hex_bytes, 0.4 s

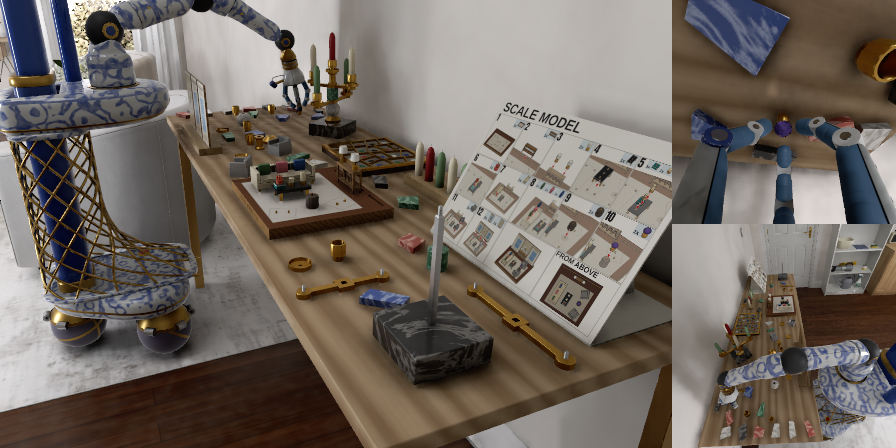R -145 432 2134, 17 97 17, -13 -15 98, 31, tips 0 -24 147, 20 12 147, -20 12 146. Base. Camera 1231, 0 40 92, 100 0 0

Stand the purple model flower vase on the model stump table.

8187EB88A800800800C67800800800800800800800800800800800800
